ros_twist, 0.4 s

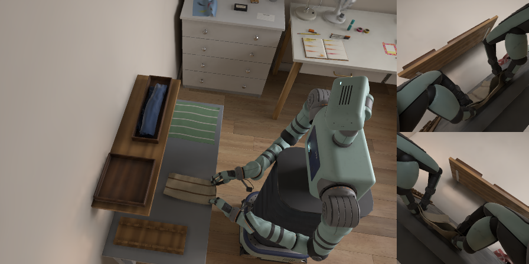R 467 47 826, 68 28 -68, 69 7 72, 0, tips 13 27 104, 17 38 104, 4 39 105. L 471 132 827, 63 -37 -68, -67 17 -72, 1, tips 13 -21 105, 17 -33 102, 3 -35 104. Base. Camera 522 623 2111, 3 -55 -83, -99 -11 4

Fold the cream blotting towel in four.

right_twist: {linear: {x: -0.006, y: 0.000, z: 0.001}, angular: {x: 0.00, y: 0.00, z: 0.00}}
right_gripper: {position: 0.000}
right_thumb: {thumb_x: 0.000, thumb_y: 0.005, thumb_z: -0.001}
right_index: {index_x: -0.001, index_y: 0.000, index_z: -0.003}
right_middle: {middle_x: 0.001, middle_y: -0.007, middle_z: -0.002}
left_twist: {linear: {x: -0.004, y: -0.001, z: 0.000}, angular: {x: 0.00, y: 0.00, z: 0.00}}
left_gripper: {position: 0.000}
left_thumb: {thumb_x: 0.000, thumb_y: 0.000, thumb_z: 0.000}
left_index: {index_x: 0.000, index_y: 0.000, index_z: 0.000}
left_middle: {middle_x: 0.000, middle_y: 0.000, middle_z: 0.000}
cmd_vel: {linear: {x: 0.000, y: 0.000}, angular: {z: 0.000}}
